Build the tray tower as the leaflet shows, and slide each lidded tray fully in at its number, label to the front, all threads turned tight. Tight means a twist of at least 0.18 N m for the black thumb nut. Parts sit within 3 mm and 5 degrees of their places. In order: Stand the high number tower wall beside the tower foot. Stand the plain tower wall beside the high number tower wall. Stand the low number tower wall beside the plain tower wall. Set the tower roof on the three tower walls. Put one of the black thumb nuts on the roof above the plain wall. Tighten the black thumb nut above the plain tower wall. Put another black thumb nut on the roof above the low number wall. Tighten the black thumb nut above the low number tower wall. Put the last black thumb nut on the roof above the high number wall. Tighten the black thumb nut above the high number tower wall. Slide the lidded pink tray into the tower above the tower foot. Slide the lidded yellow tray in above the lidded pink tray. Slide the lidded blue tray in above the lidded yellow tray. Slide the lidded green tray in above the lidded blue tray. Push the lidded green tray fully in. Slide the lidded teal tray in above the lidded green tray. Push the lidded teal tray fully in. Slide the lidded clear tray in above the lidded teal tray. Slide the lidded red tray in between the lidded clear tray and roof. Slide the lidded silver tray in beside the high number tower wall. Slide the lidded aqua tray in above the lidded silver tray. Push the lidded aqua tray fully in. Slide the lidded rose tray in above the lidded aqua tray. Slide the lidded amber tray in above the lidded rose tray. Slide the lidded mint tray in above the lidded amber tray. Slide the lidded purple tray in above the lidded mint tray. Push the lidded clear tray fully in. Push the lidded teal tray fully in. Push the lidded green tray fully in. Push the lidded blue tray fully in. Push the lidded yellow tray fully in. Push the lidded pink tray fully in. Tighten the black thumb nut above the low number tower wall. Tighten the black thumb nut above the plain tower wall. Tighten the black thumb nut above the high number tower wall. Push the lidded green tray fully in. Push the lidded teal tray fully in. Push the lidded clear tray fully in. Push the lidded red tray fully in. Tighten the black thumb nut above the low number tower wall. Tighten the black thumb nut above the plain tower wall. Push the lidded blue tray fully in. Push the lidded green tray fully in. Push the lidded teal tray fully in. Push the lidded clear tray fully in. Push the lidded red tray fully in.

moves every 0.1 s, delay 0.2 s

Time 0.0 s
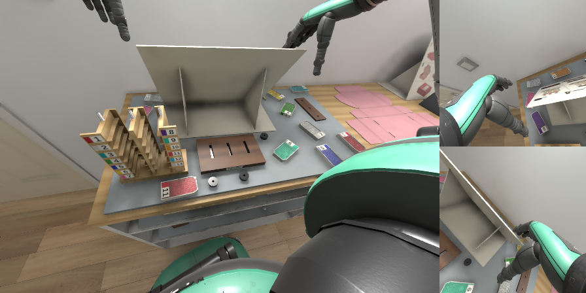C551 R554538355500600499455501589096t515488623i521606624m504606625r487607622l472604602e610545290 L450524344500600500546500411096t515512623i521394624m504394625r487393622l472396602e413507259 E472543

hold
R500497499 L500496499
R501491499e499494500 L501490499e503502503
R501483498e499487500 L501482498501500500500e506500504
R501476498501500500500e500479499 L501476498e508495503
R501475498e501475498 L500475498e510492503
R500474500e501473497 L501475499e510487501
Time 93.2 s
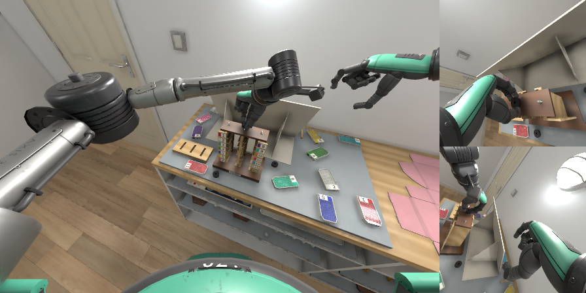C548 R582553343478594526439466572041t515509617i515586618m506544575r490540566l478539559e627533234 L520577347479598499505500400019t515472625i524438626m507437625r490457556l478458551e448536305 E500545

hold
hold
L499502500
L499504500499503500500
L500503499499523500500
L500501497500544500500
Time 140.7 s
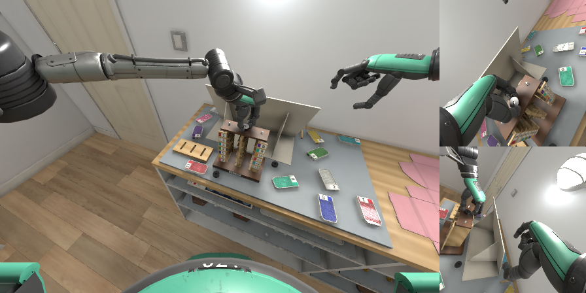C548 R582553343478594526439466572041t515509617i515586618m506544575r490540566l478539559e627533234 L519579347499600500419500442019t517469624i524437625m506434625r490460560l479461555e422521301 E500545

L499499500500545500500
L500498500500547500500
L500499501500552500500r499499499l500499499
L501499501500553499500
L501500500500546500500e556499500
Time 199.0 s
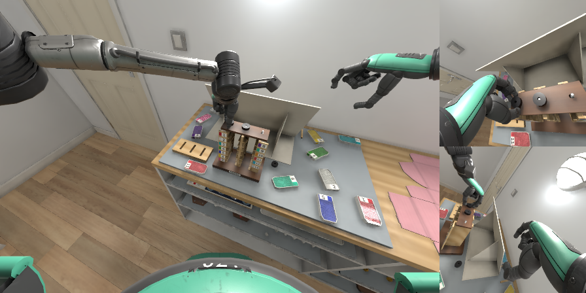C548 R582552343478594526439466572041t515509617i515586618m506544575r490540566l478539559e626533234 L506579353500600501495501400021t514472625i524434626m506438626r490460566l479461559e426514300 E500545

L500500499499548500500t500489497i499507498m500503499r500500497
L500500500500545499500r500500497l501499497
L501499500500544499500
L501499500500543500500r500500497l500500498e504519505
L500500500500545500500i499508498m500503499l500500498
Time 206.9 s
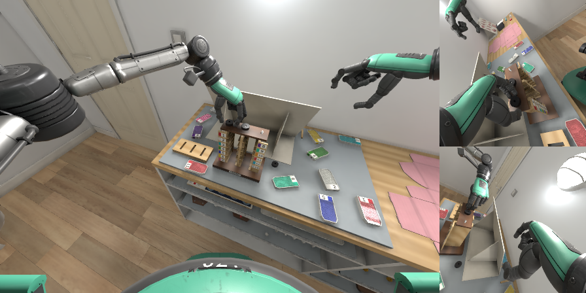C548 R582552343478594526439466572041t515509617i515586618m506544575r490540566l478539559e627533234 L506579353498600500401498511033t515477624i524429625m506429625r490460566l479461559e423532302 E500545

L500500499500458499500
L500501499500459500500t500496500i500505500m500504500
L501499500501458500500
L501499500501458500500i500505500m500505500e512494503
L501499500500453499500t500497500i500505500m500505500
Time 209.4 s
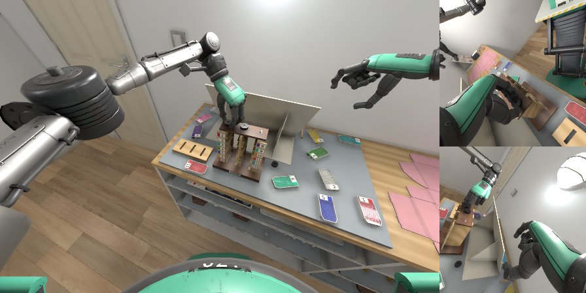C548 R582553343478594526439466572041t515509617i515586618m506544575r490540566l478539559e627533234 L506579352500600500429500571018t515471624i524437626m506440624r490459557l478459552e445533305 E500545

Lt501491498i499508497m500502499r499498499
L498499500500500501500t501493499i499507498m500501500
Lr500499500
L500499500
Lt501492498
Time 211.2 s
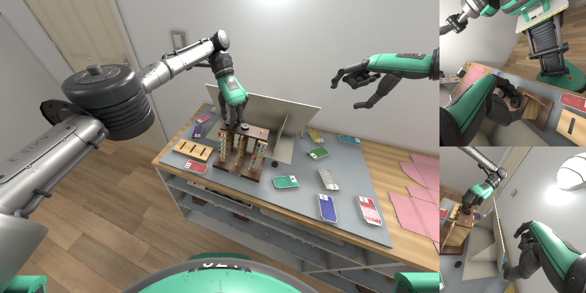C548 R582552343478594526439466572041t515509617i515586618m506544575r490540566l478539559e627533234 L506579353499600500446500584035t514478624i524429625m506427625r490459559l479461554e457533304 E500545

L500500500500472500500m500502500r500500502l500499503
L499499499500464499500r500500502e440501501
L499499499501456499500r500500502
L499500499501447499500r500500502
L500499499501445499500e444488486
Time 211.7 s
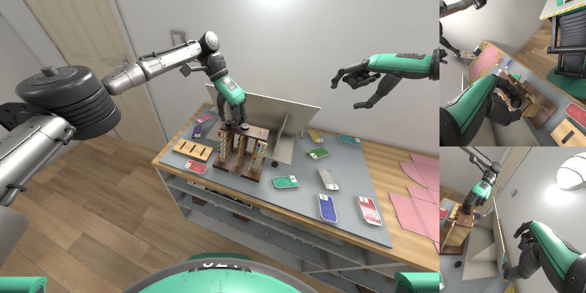C548 R582552343478594526439466572041t515509617i515586618m506544575r490540566l478539559e627533234 L506579353499600500416499554033t514477624i524429626m506429625r490460564l478461559e440534305 E500545

L501499498500447499500e458475485
L501500499500451498500e473467487
L500500499501456498500
L500499500501459499500t501499500i499503500m500501500
L500500499500459500500t501495500i499507500m500505500
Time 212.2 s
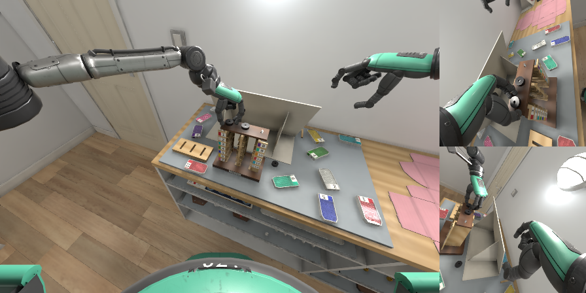C548 R582552342478594526439466572041t515509617i515586618m506544575r490540566l478539559e627533234 L506579353499600500407499463033t514477624i524429626m506429625r490460566l478461559e415524299 E500545

L500500499500459500500i500507500m500505500e512477498
L500499500500458500500t500495500i500507499m500505500e512497504
L501499501500453500500t500496500i500502499m500505500
L500500501501448499500t500496500m500505500
L500499501501462500500t500498499i500502499m500501499
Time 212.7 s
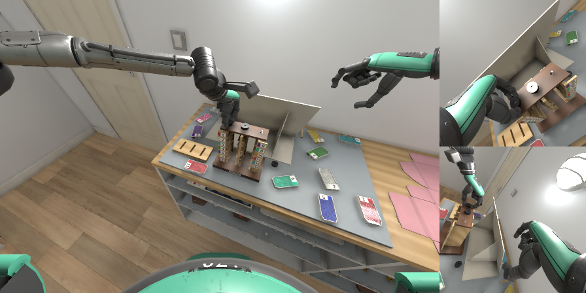C548 R582552343478594526439466572041t515509617i515586618m506544575r490540566l478539559e627533234 L506579352499600500459499409022t515472624i524436626m506434625r490460566l478461559e418512297 E500545

L500500500t501494498i499506499m500501499r500500499l501500499
L500500500500515500500t502490497i499508498m500502498r500500497l501500497
L499500499499541500500t502494498i499505499m500502499
L498500499499550500500t501495499i499504499m500501500r500500497e467512493
L499500500500548500500t501494499i499505499r500500497l500500498
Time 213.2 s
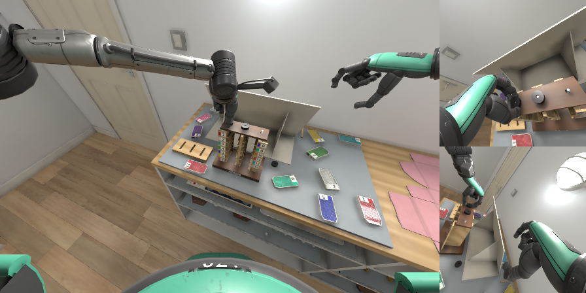C548 R582552343478594526439466572041t515509617i515586618m506544575r490540566l478539559e626533234 L506579352500600500482500402019t515471624i524437625m506437624r490460564l479461558e425512299 E500545

L501500500500544500500t500492499m500501500l500500498
L501500500500543499500t500491498i499506498r500500497l500499498
L500500500499542499500t500490497i499507498m500502499r500499497l501499498e498523504
L499500500499543500500t500490497i499508498m500503499l501499498
L500500500500547500500t501490497r500499498l500499498
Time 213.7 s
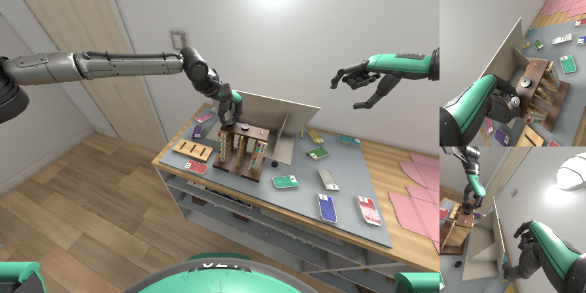C548 R582552343478594526439466572041t515509617i515586618m506544575r490540566l478539559e627533234 L506579353499600500411499455019t515471624i524436625m506437625r490460559l479460554e414523298 E500545

L500499500500550500500r500499498e529522512
L500499501500554500500l500499498
L500500501500555500500
L501500500500550500500r499499499
L500499500500542500500
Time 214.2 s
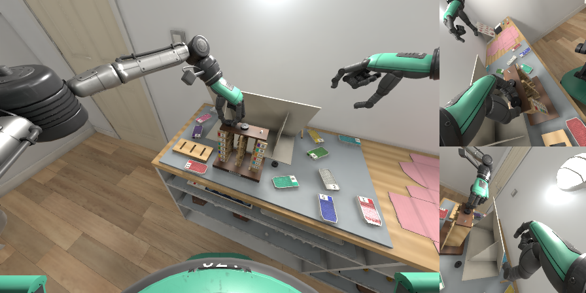C548 R582552343478594526439466572041t515509617i515586618m506544575r490540566l478539559e627533234 L506579353500600500407500536019t516471624i524436626m506438625r490458557l479458551e426533303 E500545

L499499500500537501500t500492498i499506498m500502499
L499499500501524501500t500497499i500502499m500501499r501500500
Lt500501500i500499500m500499500
L498498500t500501500i500499500
Lt500502500i500498500m500498500
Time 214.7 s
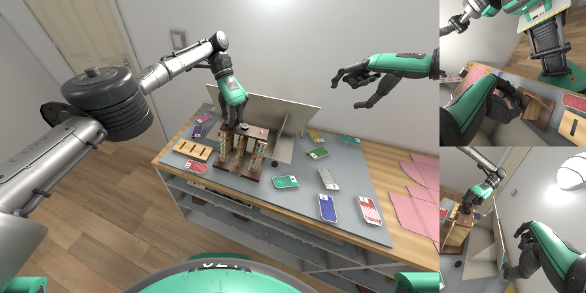C548 R582552343478594526439466572041t515509617i515586618m506544575r490540566l478539559e626533234 L506579352501600500445501584020t515471624i524436626m506437625r490458556l479458551e455534304 E500545

L499499500500500501500t500502500i500498500m500497500
Lt500505500i500494500m500494500r499501501l500501501
L500500500t500504500m500493500r499501504l500502504
Li500497500m500495500l500501503
Lm500498500r500501507l500501505
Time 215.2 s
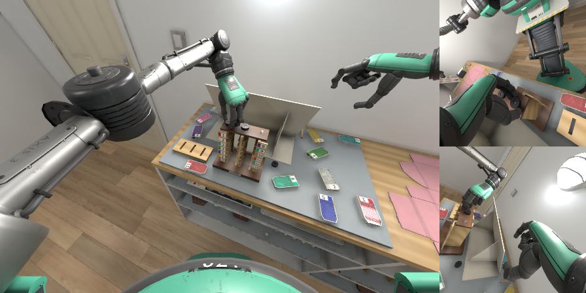C548 R582552343478594526439466572041t515509617i515586618m506544575r490540566l478539559e627533234 L506579352500600500446500584029t515475624i524431626m506432625r490459557l479459551e457533304 E500545

L500500500500498500500
L500500500501486500500r500500504l500500503e471498505
L500500500501472500500r500500502l500500502
L498499499500464499500r500500502
L499499499500455499500e439500496
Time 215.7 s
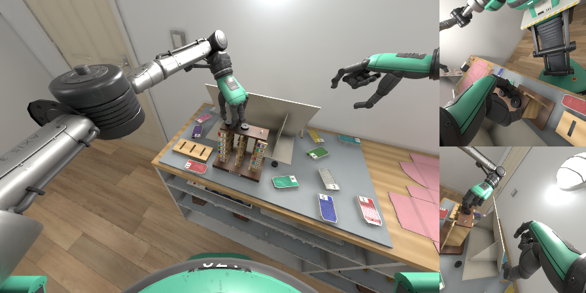C548 R582552343478594526439466572041t515509617i515586618m506544575r490540566l478539559e626533234 L506579353499600501430498571033t515477624i524429626m506429625r490460565l478460558e445533305 E500545

L499499499500447499500l501500501
L500499499500445499500e445488486
L501500499501447499500e460476486
L501500499501451499500l500501501e474466487
L500500498501456498500
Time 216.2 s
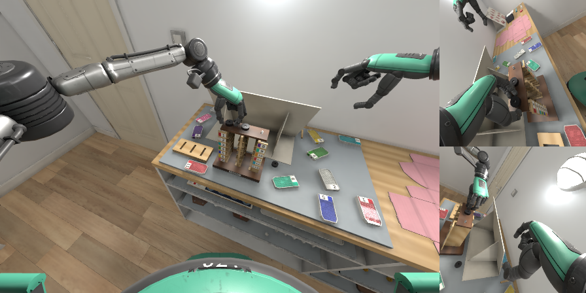C548 R582552343478594526439466572041t515509617i515586618m506544575r490540566l478539559e627533234 L506579353498600500400498497033t515477624i524429626m506429625r490460566l479460559e422531302 E500545

L500499499501459499500i500502499
L500500500500460499500t500496500i500506499m500504500
L501500500500459499500i500506500
L500500500500458500500t500496500m500504500e513494503
L500499500500453500500t500496500i500504500m500504500
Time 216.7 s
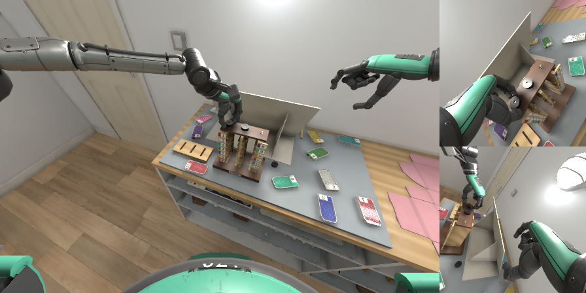C548 R582553343478594526439466572041t515509617i515586618m506544575r490540566l478539559e627533234 L506580353500600500432500426029t515476624i524433625m506430625r490460566l479461560e415514297 E500545

L500499501500447500500i499500500m500504500
L501498501501462500500t500497500m500504500
Lt500502500m500504500
L500500499500515500500m500504500
L499500499499541500500t501497500i500502500m499500500
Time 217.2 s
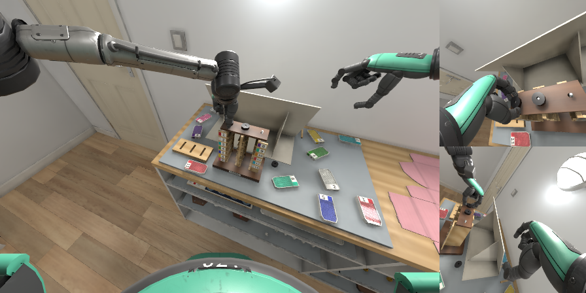C548 R582552343478594526439466572041t515509617i515586618m506544575r490540566l478539559e627533234 L506579353500600500500500400022t515472624i523434626m506436625r490460566l479461560e427510299 E500545

L498500499499550500500t501492499i500504499m500501499r500500498l500500498
L499500499500547500500t501491498i500504499m500501499r500500497l501500497e476513495
L501500500500544500500t500492498i500505499m500503499
L501500500500543500500t500492498i499506499r500500497l501499497
L500499500500542499500t500491498i499507498m500504499r500500497e497524504
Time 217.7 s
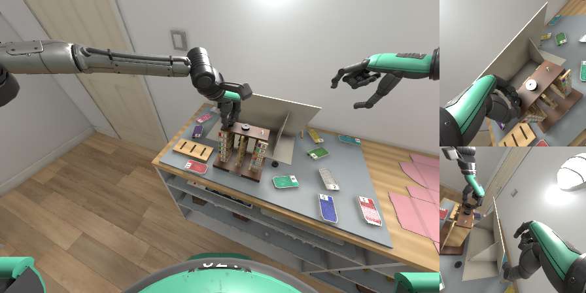C548 R582552343478594526439466572041t515509617i515586618m506544575r490540566l478539559e627533234 L506579352499600500429499430019t516470624i524434626m506438625r490460564l479461557e415517297 E500545

L500499500500543499500t501490498r500500497l501500498
L500499500500546500500t501489497i499508498m500505498r500500497l500500498
L500500500500550500500l500500498
L501500501500554500500r500500497l500500498e544516514
L501499500500556500500
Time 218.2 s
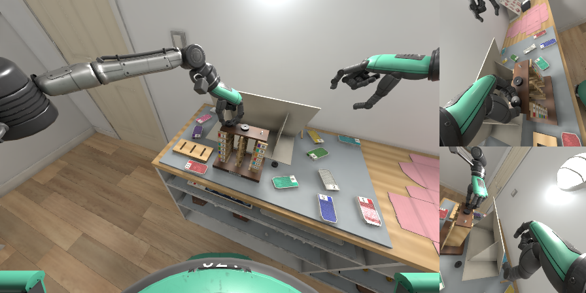C548 R582553343478594526439466572041t515509617i515586618m506544575r490540566l478539559e627533234 L506580353499600500400499496019t515470624i524435626m506439625r490460560l479460554e417529300 E500545

L500499500500550500500t500489497m500504499r500499498l500499498
L499499500500542501500
L499499500500537501500
L499499500500524501500t498489497r499499499l500499499
L499499500501509502500
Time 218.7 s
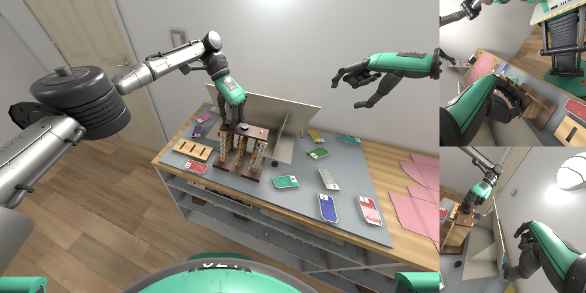C548 R582552343478594526439466572041t515509617i515586618m506544575r490540566l478539559e627533234 L506579352501600500434501575019t517470624i524435626m506439625r491459557l479459551e444534305 E500545

hold
Lt497489497m500503499r500498499
hold
hold
hold
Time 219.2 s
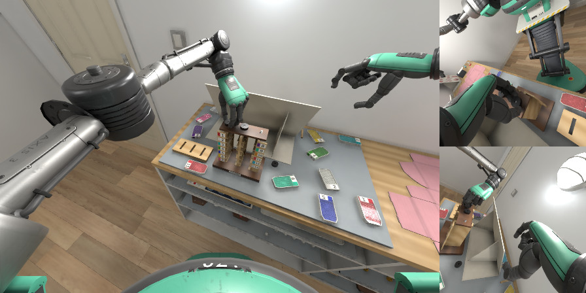C548 R582552343478594526439466572041t515509617i515586618m506544575r490540566l478539559e627533234 L506579352500600500445500584019t517470624i524434626m506439625r490458556l478459551e457533304 E500545

L499499500t496489497
hold
hold
hold
hold
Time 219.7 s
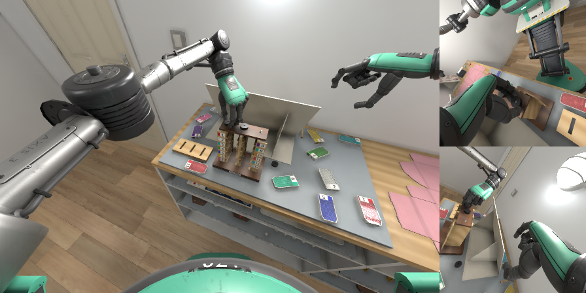C548 R582552343478594526439466572041t515509617i515586618m506544575r490540566l478539559e627533234 L506579353500600500445500584019t517470624i524435626m506439625r490457556l478459551e457533304 E500545

Lt497494498i500505498m500501499
L499498499t500499500i500501500m500501500
Lt500501500i500499500m500499500
Lt500502500i499498500m500498500
Lt500502500i499498500m500497500
Lt500503500i500498500m500497500
Lt499505500i500496500m500492500r500501502l500501502
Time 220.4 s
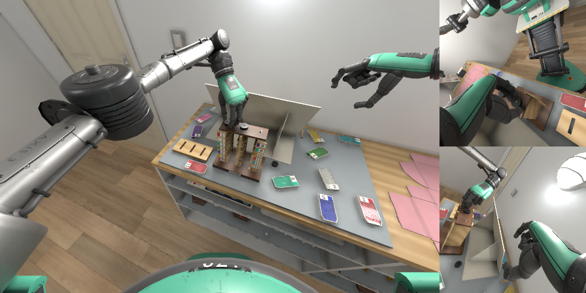C548 R582552343478594526439466572041t515509617i515586618m506544575r490540566l478539559e627533234 L506579353499600500445499584023t517472625i524432626m506437625r490457556l478459551e456533304 E500545

Lm500491500r500502506l500502505
Lm501492500r500501505
Lt499501500i500500499m501498500r500501503
L500500500500493500500t499500500m500501500r500502504l501501503
L500500500500479500500m500502500e461499504
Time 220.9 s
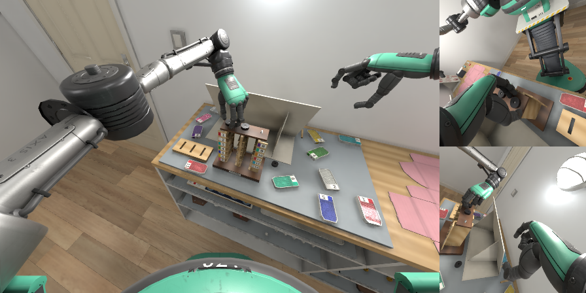C548 R582552343478594526439466572041t515509617i515586618m506544575r490540566l478539559e627533234 L506579353499600500445499584035t516477624i523428626m506427625r490459561l478461555e456533304 E500545

L499500500500468499500l501501502
L499499499500461499500r500500502l500500502
L499500499501452499500e437498493
L500499499501446499500r500499501
L500499499500446499500r500499501e452483486
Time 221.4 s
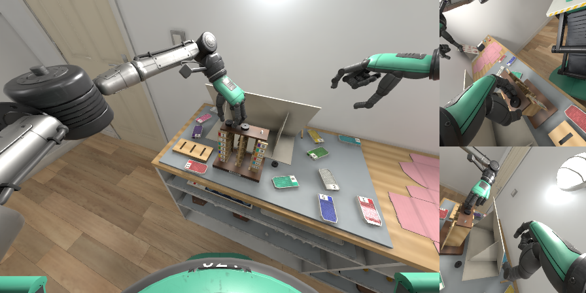C548 R582552343478594526439466572041t515509617i515586618m506544575r490540566l478539559e627533234 L506579353499600500412499547034t515477625i523429625m506429625r490461565l479462558e437533305 E500545

L501499499500448498500e466472486
L501499499501453499500
L500500499501457499500e492465490
L500500500501465499500
L501499500500481499500
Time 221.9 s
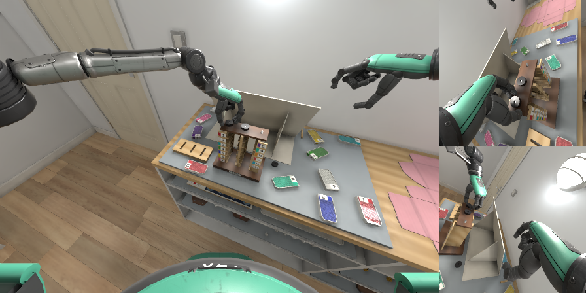C548 R582552343478594526439466572041t515509617i515586618m506544575r490540566l478539559e627533234 L506579353499600500410499456034t515477625i523429625m506429625r490460566l478461559e415522298 E500545

hold
L499500500
hold
Lt500495500i500503500m500505500
L501499500i500504500
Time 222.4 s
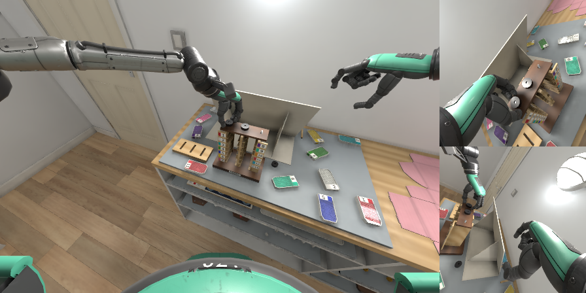C548 R582552343478594526439466572041t515509617i515586618m506544575r490540566l478539559e627533234 L506579353500600500423500436034t515477625i523429625m506429625r490460566l478461559e415515296 E500545

L502499500t500495500m500505500
Lt500495500i500504500m500505500
L500499499500503500500t499496500i500504500m500505500
L500499499500512500500t500501500m500505500
L500499500500520500500i500504500m500500499e498515503
